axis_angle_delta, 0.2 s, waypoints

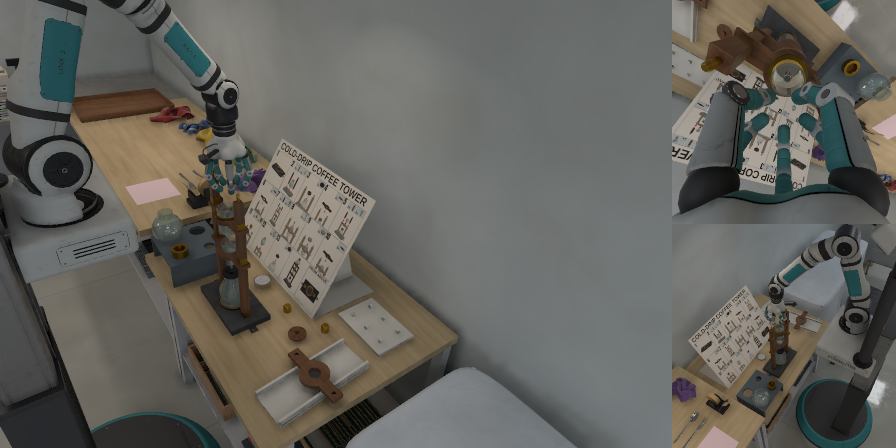R 459 104 427, 4 0 -100, 35 94 2, 41, tips 0 -29 147, 27 -9 147, 16 23 146, -17 23 147, -27 -9 147. Base. Camera 20 -925 1012, 52 66 -54, 81 -59 6

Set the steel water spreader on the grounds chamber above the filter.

position: 4.5 1.2 -0.2; rotation: -0.08 0.11 0.99 4.1; gripper: 6.2; thumb: 0.0 -1.1 0.0; index: 1.1 -0.3 0.0; middle: 0.7 1.0 0.0; ring: -0.6 1.0 0.0; little: -1.2 -0.3 0.0
base: 0.0 0.0 0.0
